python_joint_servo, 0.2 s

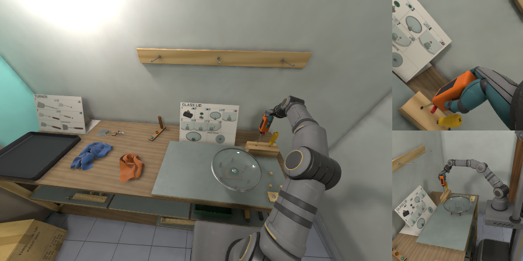R joints 33 44 25 54 -6 48 -19, 652 -168 280, 3 -1 -100, 100 1 3, 36, tips 12 13 104, 18 62 105, 4 62 105. Torso joints 527. Base. Camera 24 167 747, 74 8 -67, 11 -99 0
arm.servo_j([0.578, 0.764, 0.435, 0.937, -0.102, 0.836, -0.324])
arm.gripper.move(0.036)
arm.move_thumb(0.012, 0.013, 0.104)
arm.move_index(0.018, 0.062, 0.105)
arm.move_middle(0.004, 0.062, 0.105)
torso.move(0.527)
base.move(0.000, 0.000, 0.000)

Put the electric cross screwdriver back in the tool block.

arm.servo_j([0.583, 0.769, 0.433, 0.967, -0.101, 0.796, -0.331])
arm.gripper.move(0.021)
arm.move_thumb(0.012, 0.039, 0.098)
arm.move_index(0.018, 0.052, 0.103)
arm.move_middle(0.005, 0.044, 0.098)
